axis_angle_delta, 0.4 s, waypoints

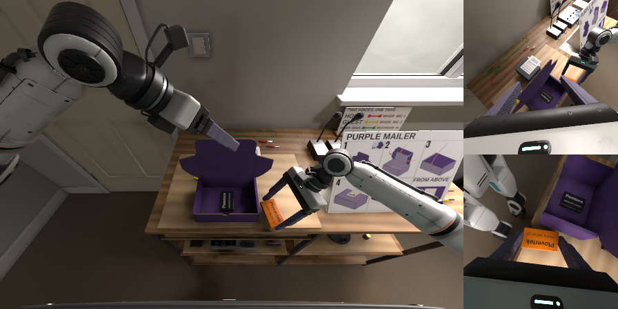R 368 -141 50, -13 48 -87, 97 26 0, 94. L 448 39 320, 38 -46 -80, -69 -72 9, 107. Base. Head 0 47. Camera 150 0 571, 68 0 -73, 0 -100 0

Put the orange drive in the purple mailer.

right position: 0.0 -1.2 6.8; rotation: -0.39 0.25 -0.89 24.9; gripper: 8.4
left position: 7.9 4.4 1.2; rotation: -0.07 -0.36 -0.93 14.7
base: 0.0 0.0 0.0
head: -0.1 0.0
